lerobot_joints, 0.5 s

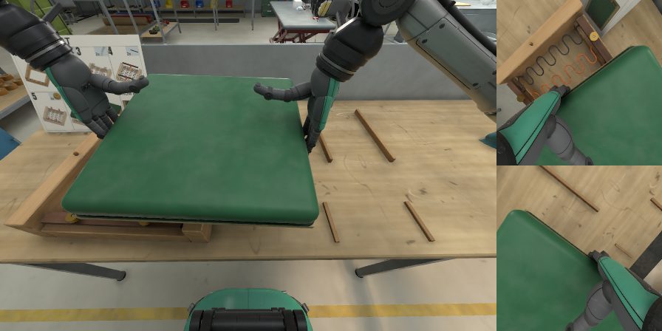R joints 90 45 -57 112 96 -96 158, 487 -54 193, 6 83 -56, 1 -56 -83, 96, tips 15 -36 106, 21 130 107, 4 130 108, -13 131 104, -31 125 83. L joints 141 69 -116 106 120 -84 123, 497 221 201, 0 -83 -56, -4 -56 83, 96, tips 15 36 106, 21 -130 107, 4 -130 109, -13 -131 104, -30 -124 84. Torso joints 175. Base. Head 0 38. Camera 193 0 412, 63 0 -78, 0 -100 0
{"right_j1.pos": 89.9, "right_j2.pos": 45.3, "right_j3.pos": -57.5, "right_j4.pos": 112.5, "right_j5.pos": 95.5, "right_j6.pos": -96.5, "right_j7.pos": 158.1, "right_grip.pos": 100, "right_thumb_x.pos": 14.8, "right_thumb_y.pos": -36.2, "right_thumb_z.pos": 106.3, "right_index_x.pos": 21.0, "right_index_y.pos": 129.7, "right_index_z.pos": 106.6, "right_middle_x.pos": 3.9, "right_middle_y.pos": 130.2, "right_middle_z.pos": 108.4, "right_ring_x.pos": -12.7, "right_ring_y.pos": 131.1, "right_ring_z.pos": 104.4, "right_little_x.pos": -30.8, "right_little_y.pos": 124.9, "right_little_z.pos": 83.3, "left_j1.pos": 140.8, "left_j2.pos": 69.5, "left_j3.pos": -115.8, "left_j4.pos": 106.0, "left_j5.pos": 119.9, "left_j6.pos": -84.2, "left_j7.pos": 122.6, "left_grip.pos": 100, "left_thumb_x.pos": 15.2, "left_thumb_y.pos": 36.4, "left_thumb_z.pos": 106.1, "left_index_x.pos": 21.1, "left_index_y.pos": -129.6, "left_index_z.pos": 106.8, "left_middle_x.pos": 4.0, "left_middle_y.pos": -130.3, "left_middle_z.pos": 108.6, "left_ring_x.pos": -12.7, "left_ring_y.pos": -130.7, "left_ring_z.pos": 104.3, "left_little_x.pos": -30.4, "left_little_y.pos": -124.3, "left_little_z.pos": 84.4, "t1.pos": 175.0, "forward.pos": 0.0, "left.pos": 0.0, "turn_left.pos": 0.0, "pan.pos": 0.0, "tilt.pos": 37.9}

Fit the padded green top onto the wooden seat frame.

{"right_j1.pos": 89.7, "right_j2.pos": 43.9, "right_j3.pos": -57.5, "right_j4.pos": 111.2, "right_j5.pos": 95.7, "right_j6.pos": -95.1, "right_j7.pos": 157.6, "right_grip.pos": 100, "right_thumb_x.pos": 14.1, "right_thumb_y.pos": -35.6, "right_thumb_z.pos": 106.7, "right_index_x.pos": 21.1, "right_index_y.pos": 105.0, "right_index_z.pos": 120.1, "right_middle_x.pos": 3.8, "right_middle_y.pos": 129.6, "right_middle_z.pos": 108.3, "right_ring_x.pos": -13.5, "right_ring_y.pos": 124.9, "right_ring_z.pos": 108.2, "right_little_x.pos": -30.8, "right_little_y.pos": 125.4, "right_little_z.pos": 82.9, "left_j1.pos": 139.8, "left_j2.pos": 68.4, "left_j3.pos": -115.5, "left_j4.pos": 105.2, "left_j5.pos": 121.7, "left_j6.pos": -82.8, "left_j7.pos": 122.0, "left_grip.pos": 100, "left_thumb_x.pos": 14.8, "left_thumb_y.pos": 36.2, "left_thumb_z.pos": 106.8, "left_index_x.pos": 21.1, "left_index_y.pos": -106.0, "left_index_z.pos": 119.1, "left_middle_x.pos": 4.0, "left_middle_y.pos": -130.4, "left_middle_z.pos": 108.5, "left_ring_x.pos": -12.5, "left_ring_y.pos": -123.5, "left_ring_z.pos": 109.0, "left_little_x.pos": -30.4, "left_little_y.pos": -125.2, "left_little_z.pos": 83.0, "t1.pos": 175.6, "forward.pos": 0.2, "left.pos": 17.1, "turn_left.pos": -0.1, "pan.pos": 0.0, "tilt.pos": 37.9}
